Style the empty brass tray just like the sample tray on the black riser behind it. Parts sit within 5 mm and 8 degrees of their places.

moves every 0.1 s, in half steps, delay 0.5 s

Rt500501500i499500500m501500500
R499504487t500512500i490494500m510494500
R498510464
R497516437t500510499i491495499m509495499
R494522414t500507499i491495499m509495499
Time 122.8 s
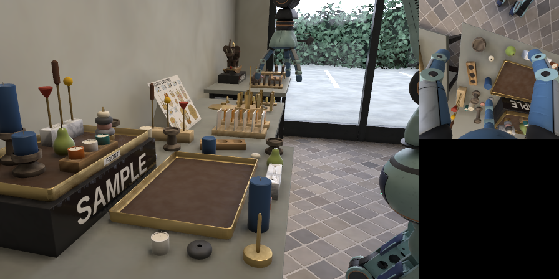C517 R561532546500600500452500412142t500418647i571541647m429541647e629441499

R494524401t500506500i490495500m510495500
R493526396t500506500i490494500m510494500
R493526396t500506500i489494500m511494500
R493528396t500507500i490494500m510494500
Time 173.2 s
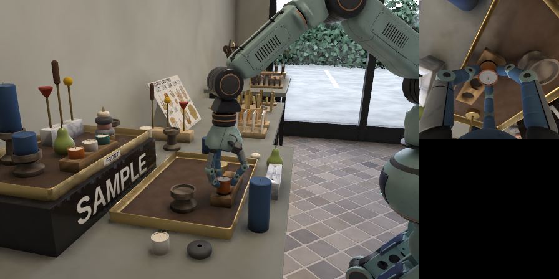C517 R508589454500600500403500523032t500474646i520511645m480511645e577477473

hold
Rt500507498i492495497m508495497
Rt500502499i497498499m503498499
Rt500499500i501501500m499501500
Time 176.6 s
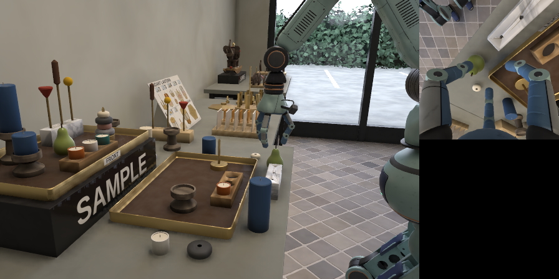C517 R549578509500600500400500499067t500459647i536521647m464521647e606451498

hold
hold
R500518496501500498500
R501540494
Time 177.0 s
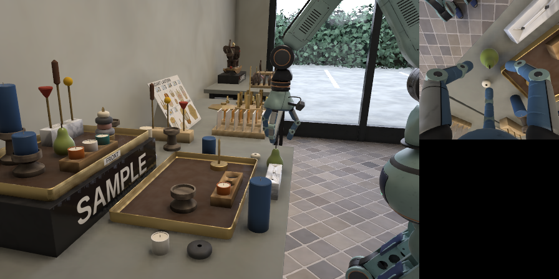C517 R555577517499600500400499497067t500459647i536521647m464521647e610449501

R500558496
R500568500
R500566500
R500556500500500500500
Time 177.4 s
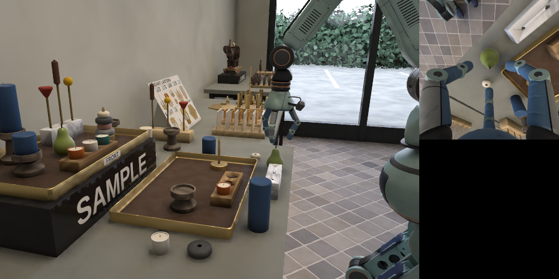C517 R555577517500600500400500497067t500459647i536521647m464521647e610449501

R500540500
R500526500
R500514500
hold
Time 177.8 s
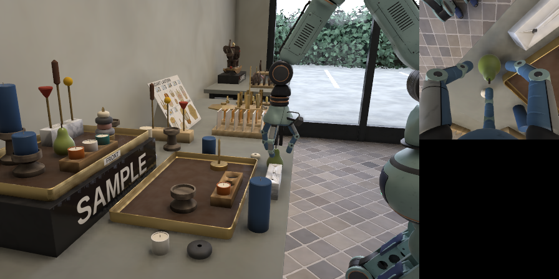C517 R555590516501600501400501497067t500459647i536521647m464521647e602454503

hold
hold
Rt500505500i496497500m504497500
hold
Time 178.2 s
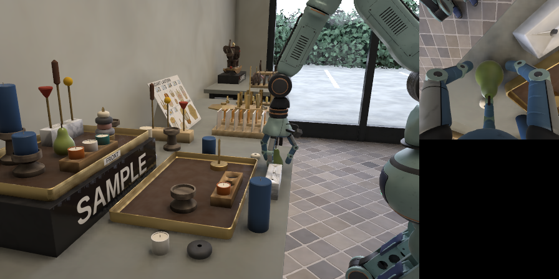C517 R555598516501600500400501497067t500459647i536521647m464521647e596460505

Rt500505500i495497500m504497500
Rt500505500i495498500m505498500
Rt500505500i495498500m505498500
Rt500505500i495498500m505498500
Rt500501500i499499500m501499500
Rt500505499i493496498m507496498
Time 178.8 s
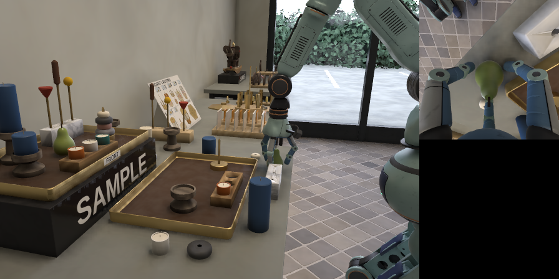C517 R555599516501600501400501497059t500463647i533519647m467519647e595460505

Rt500510496i487492495m513492495
Rt500514495i482490493m518489493
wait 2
R500480500
R499456497500498500500
R495432491500490500500
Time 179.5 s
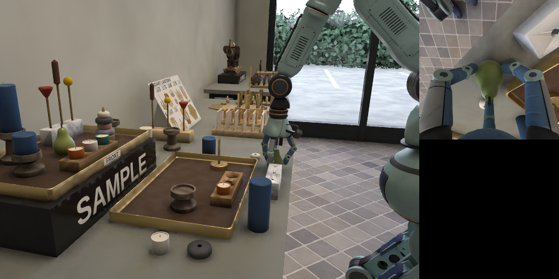C517 R555599516501600501400501497049t500468646i528516646m472517646e595460505

R490420483500484500500
R474428460500478500500
R459452440500472500500
R446484430500470500500
R436506432498470499500
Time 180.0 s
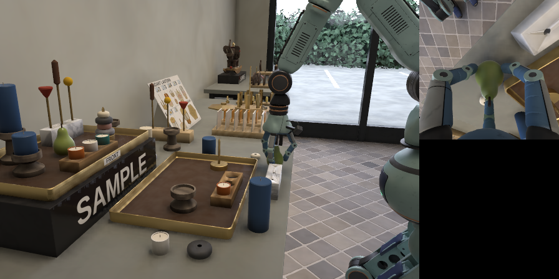C517 R555594516501600501400501496048t500468646i528516646m472516646e598457504

R423518457498470499500
R412520487500470500500
R410520510500474500500
R416518522499478502500
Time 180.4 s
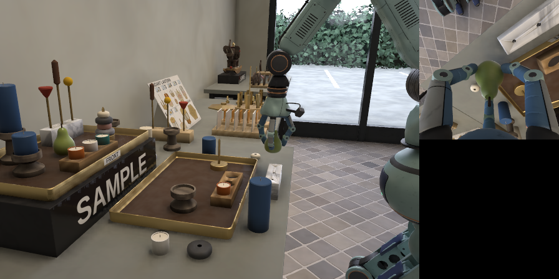C517 R550580508500600501402500480048t500468646i528516646m472516646e605451498

R434512521499484502500
R456508515499490502500
R479504508
R495500502
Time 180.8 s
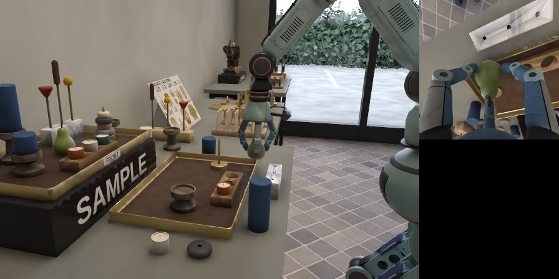C517 R533582498501600501409501459048t500468646i528516646m472516646e594458495

hold
hold
hold
hold
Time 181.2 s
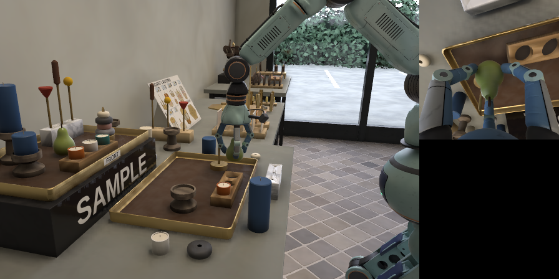C517 R519585502501600500415501448048t500468646i528516646m472516646e585468496

hold
R484496486
R465492471
R446490454
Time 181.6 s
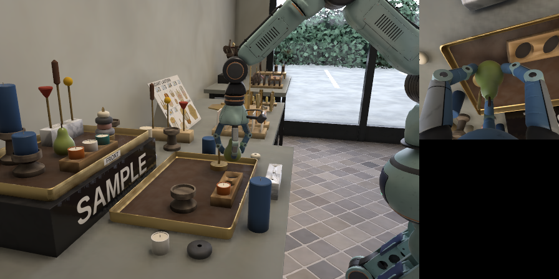C517 R518586503500600500415500447048t500468646i528516646m472516646e585468496

R434488442
R428492435
R427500437
R432522441
R441542450
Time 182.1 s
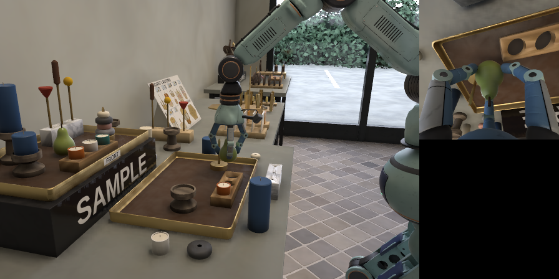C517 R513584498500600500415501447048t500468646i528516646m472516646e583469495

R465550469
R486548487
R498538499
R499524502m517492494
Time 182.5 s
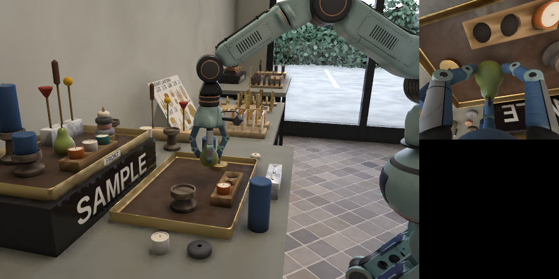C517 R497584485501600501415501448048t500468646i528516646m472516646e575479488

R500512500
hold
hold
Rt500506498i492495497m508497497
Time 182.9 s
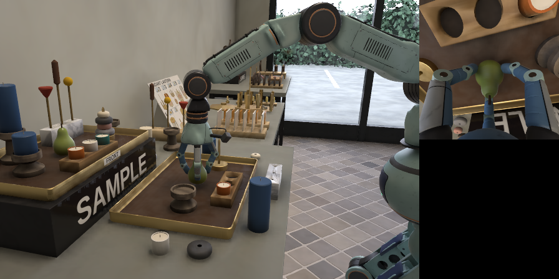C517 R491594479501600501415501447047t500469646i528516646m472515646e568492484

Rt500501500i499500500m500500501
Rt500498500i502501500m498501500
Rt500496500i503502500m497502500
Rt500492500i506503500m494504500
Rt500492500i506504500m494504500
Rt500495500i504502500m496503500
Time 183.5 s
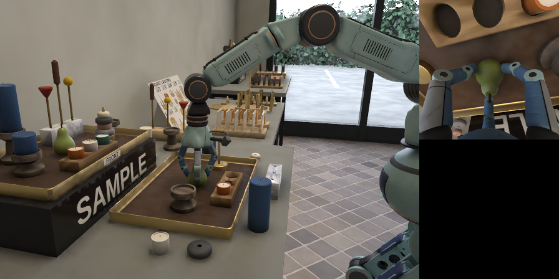C517 R491596479500600500415500447047t500469646i528516646m473515646e568493484

Rt500499500i501501500
hold
hold
R500478500t500494500i505503500m494503500
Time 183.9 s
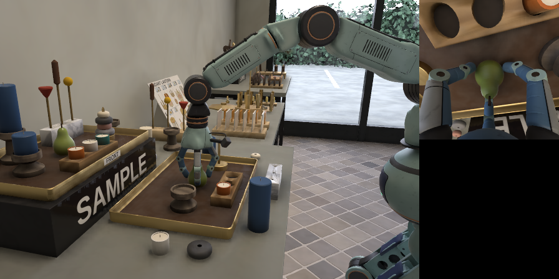C517 R491597479500600500415501447058t500463646i533519646m468518646e568494484

R500450500
R502424501
R506410501501502498500
R533422499501510498500
R562448499502520496500m500501500
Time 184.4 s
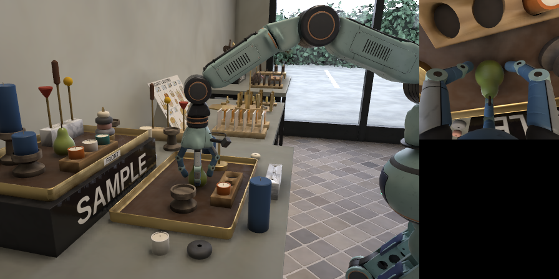C517 R491596479500600500415501447065t500460646i535520646m465520646e568494484

R576482501502528496500
R576506501502534495500
R574518500501536494500
R571518499501536494500
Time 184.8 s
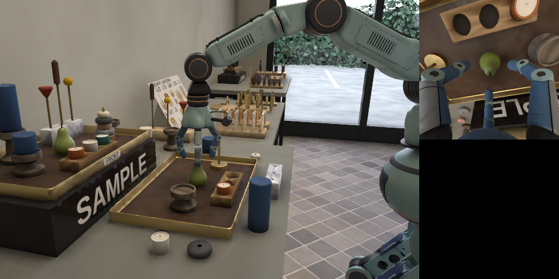C517 R492580479500600501414501449076t500454646i540523646m460523646e571486484

R570516500501538494500
R568516500501538494500
R568518500500536496500
R570520500500534496500
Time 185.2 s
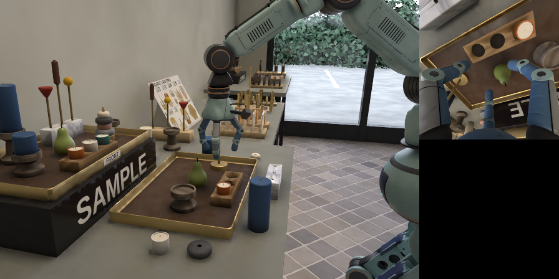C517 R508577479503600502405503469076t500454646i540523646m460523646e581472485

R574518502498534495500
R574518502498532495500
R564516500500526496500
R548512500499518497500
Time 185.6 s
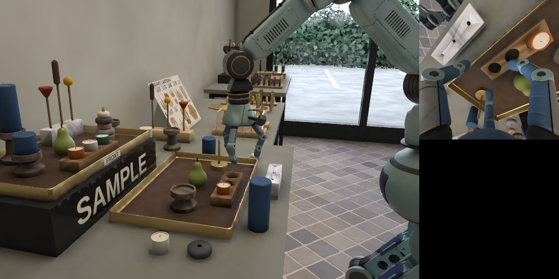C517 R523580479507600501400507496076t500454646i540523646m460523646e587465486

R527506499
R509502500501502498500
hold
hold
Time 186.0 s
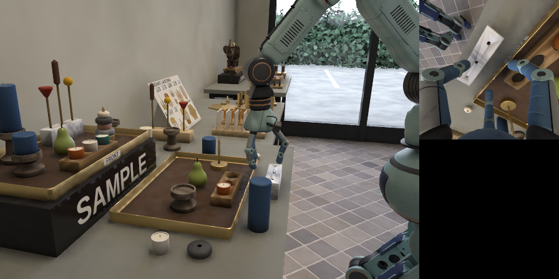C517 R539585479510600498403510521076t500454646i540523646m460523646e592460487

hold
R499516502
R498534504
R497542503
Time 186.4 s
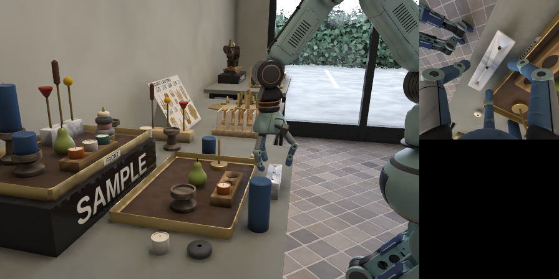C517 R544586479510599497404511526076t500454646i540523646m460523646e594458488

R500540500
R500534500
R500526500
R500514500
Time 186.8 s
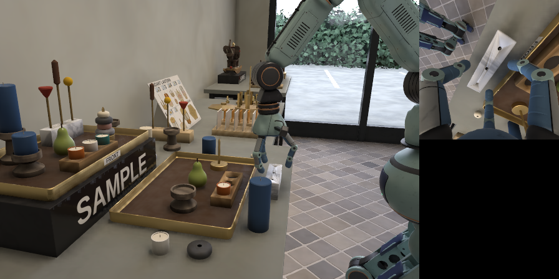C517 R544588479511599497404511526076t500454646i540523646m460523646e593459488

hold
hold
hold
Rt500512500i490494500m510494500
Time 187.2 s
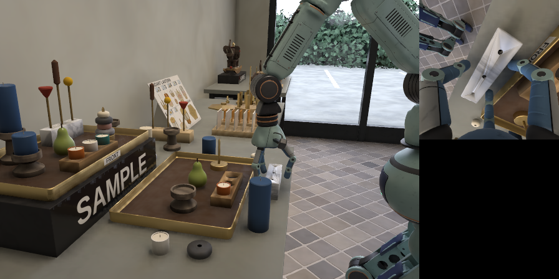C517 R544596480511599497404511526076t500454646i540523646m460523646e588463487

hold
Rt500512500i490494500m510494500
Rt500511500i490494500m510494500
Rt500499500i501500500m510494500
Rm510493500
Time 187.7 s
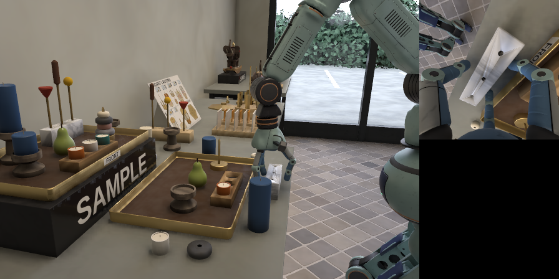C517 R544597480511599497404511526076t500454646i540523646m460523646e587464487

Rt500512497i488491496m509492496
Rt500523492i475485489m520486488
Rt500530488i468481483m528481481
Ri478482486m522481484
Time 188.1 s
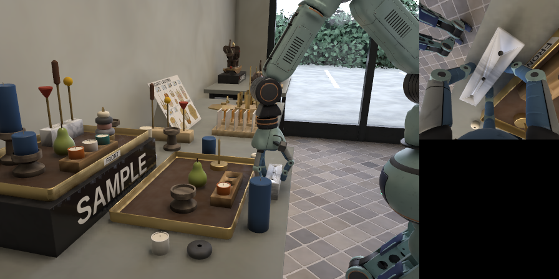C517 R544597480511599497404511526053t500465647i529518647m470518647e587464487

Rt500532486i487480490m514480489
Rt500530487i493480493m507479493
Ri494479493m506479493
hold
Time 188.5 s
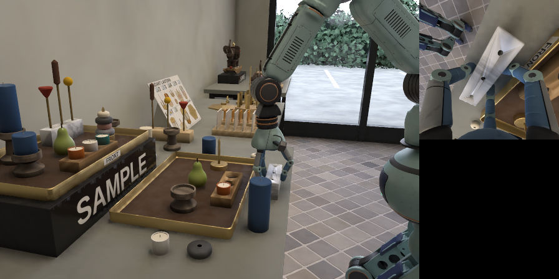C517 R544597480511599498404511526043t500466647i522516645m480517645e587464487

Rt500531487i495478493m504478493
R502490501
R503470503i497477493m503477493
R504446515500502500500
R512428532500506500500t500531488i486483488m513483489
R516414547500510500500
R519412556500512500500
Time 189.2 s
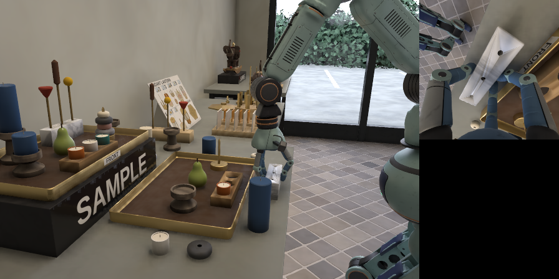C517 R544597480510599498404510526032t500466647i511516642m490516641e588464487

R522422558500512500500
R522428554501512498500
R518436548501510498500t500530487i489481489m511481489
R513454534
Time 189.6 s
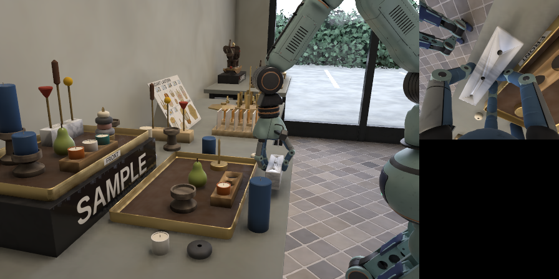C517 R545588483510599497405510528031t500465647i511515642m490515642e594458489

R506472520500502500500
R500484509
hold
Ri490480490
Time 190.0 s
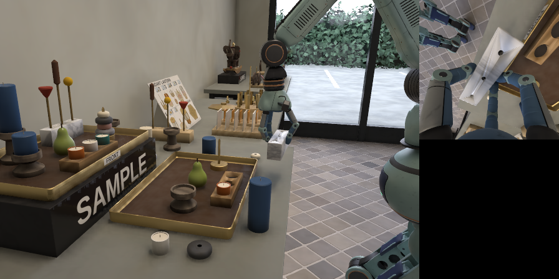C517 R550571495509599497408510537030t500466647i508516641m492516641e607449494

R501496498
hold
hold
R502496501i491480490m510480489
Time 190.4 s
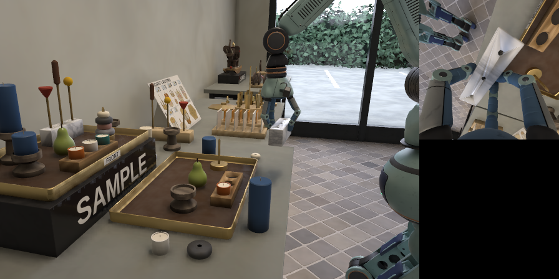C517 R551565500509600496408510539030t500466647i508516641m492516641e612447495

hold
hold
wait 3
R500494500e509508500
Re514516498
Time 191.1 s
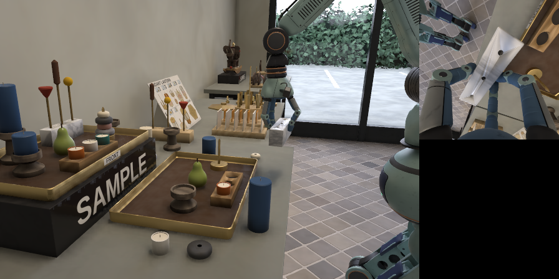C517 R552565500509600496408510539030t500466647i508516641m492516641e612447495

Re516520498
Ri492479490m509479489e519520497
R500494500e519522497
Re519526497
Re521530496
Re521532498
Re521532498
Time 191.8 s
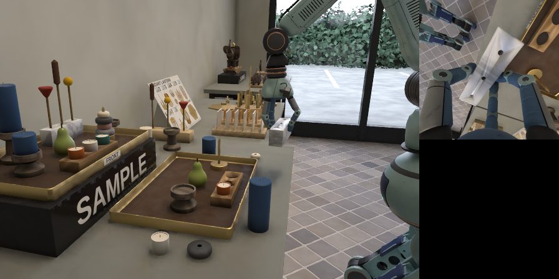C517 R552565500509600496408510539030t500466647i508516641m492516641e614450495

Re519532497
R500494500e518532499
Ri493479491m508479490e518532499
Re516534498
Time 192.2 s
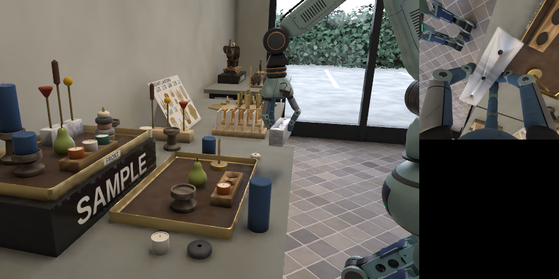C517 R552565500509600496408510539030t500466647i508516641m492516641e618455494

Re515534500
Re513534499
Re513534501
Re513536501
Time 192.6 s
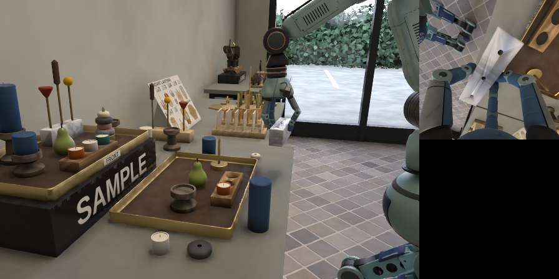C517 R552565500509600496408510539030t500466647i508516641m492516641e623462494

Re510532502
R500496500e508526501
R500498500t500531486i494478491e504520502
Re502516501
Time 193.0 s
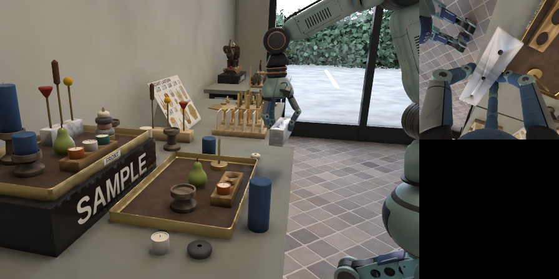C517 R552565500509600496408510539030t500466647i508516641m492516641e626469494

hold
hold
hold
hold
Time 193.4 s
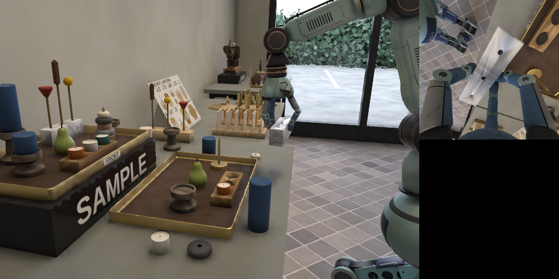C517 R552565500509600497408510539030t500466647i508516641m492516641e628476494

hold
Ri495478492m507479490
B500503506
B500509521
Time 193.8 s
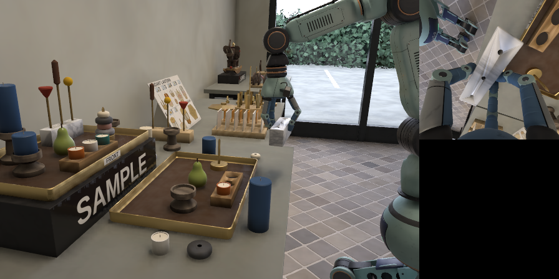C517 R552565500509600497408510539030t500466647i508515642m492516641e629478494

B499517539
B498523553
Rm506478491 B498526558
B499524553
R502496501 B499518541
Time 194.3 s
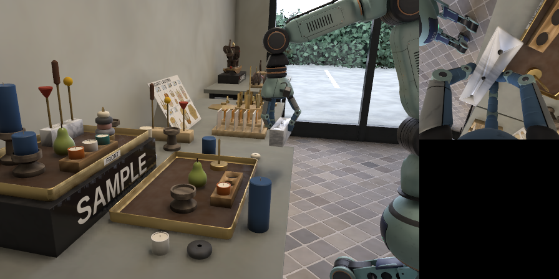C517 R551565499509600496408510539030t500466647i508515642m492516641e629478494

B499509522
B503502509
R500496504i496478493 B513497508
R497498503499500497500 B525495516
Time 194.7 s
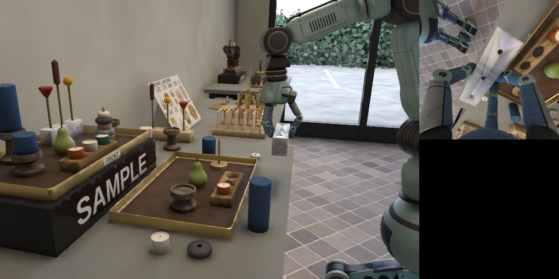C517 R547565477510600498404510525030t500466647i508515642m492516641e625478483

B537495526
B547494535
B555494541
B561493545
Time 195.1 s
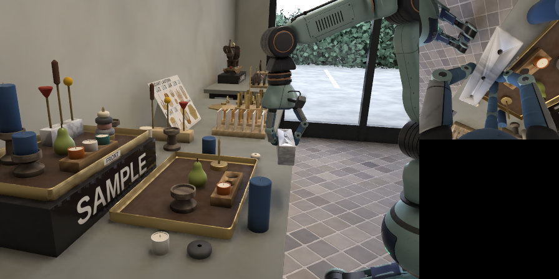C517 R547565464510600499402510517030t500466647i508515642m492515641e623478476

B564493547
Ri497478493m505478492 B564493548
B561493545
B556493541
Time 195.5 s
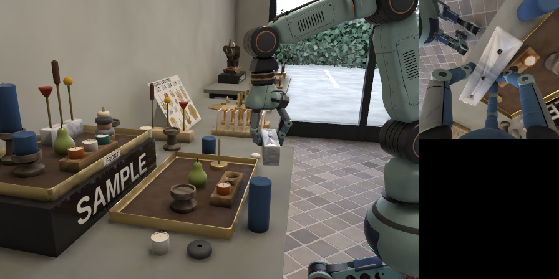C517 R534565463510599499401510510030t500465647i508515642m492515641e609478481

B549494537
B539495530
B529496522
B517498512
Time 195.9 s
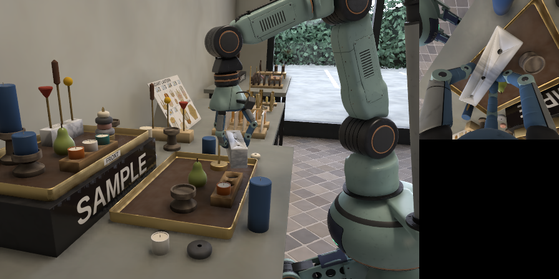C517 R510565458511599501401511496030t500465647i508515642m492515641e582478486

hold
hold
Ri498478493m503478491
hold
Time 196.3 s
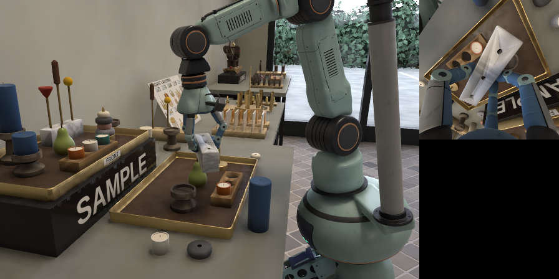C517 R493565451511599502402511485030t500465647i509515642m492515642e561478487

hold
hold
hold
R491500520500502500500
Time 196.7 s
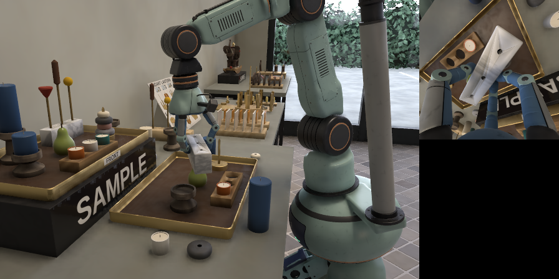C517 R490565449511599502402511483030t500465647i509515642m492515642e557478486

R479504543500504500500
R466508568500508500500
R456512584500510500500
R451514590500512500500i499478493m502477492
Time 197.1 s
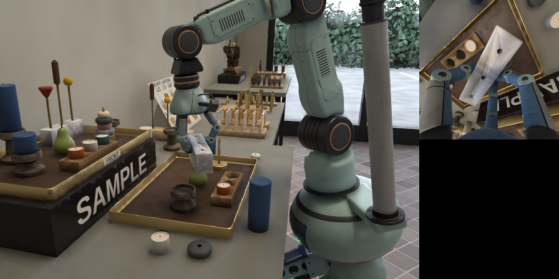C517 R490565450510599502402511483030t500465647i509515642m492515641e557478486

R452516593503512499500
R456516594503514499500
R459516598502514501500
R464516600502516501500
